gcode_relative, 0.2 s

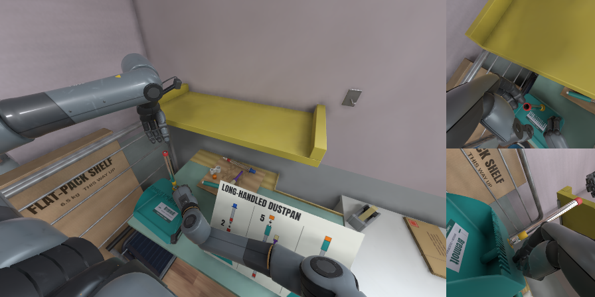R 404 390 918, 54 36 -76, 25 79 56, 0, tips 14 47 120, 24 51 125, 6 54 126, -13 47 121. L 422 442 1197, -13 -35 -93, -35 -86 37, 41, tips 17 -18 123, 26 -75 125, 6 -75 124, -15 -75 121. Head 29 38. Camera 123 39 1506, 69 38 -61, 48 -88 0

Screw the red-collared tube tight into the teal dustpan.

T2 G91 G1 X1.0 Y13.5 Z-14.5 A8.1 B-2.2 C6.9 S41.1
